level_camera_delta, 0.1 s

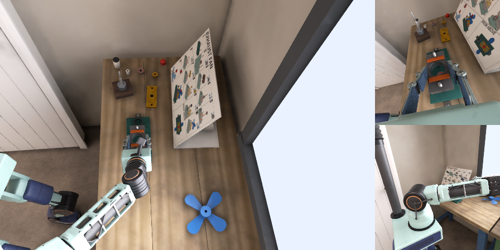R -113 972 449, -10 61 78, 99 1 12, 57. Base. Camera 1058, 7 88 47, 100 -8 0

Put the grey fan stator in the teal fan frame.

R500503499500500500485
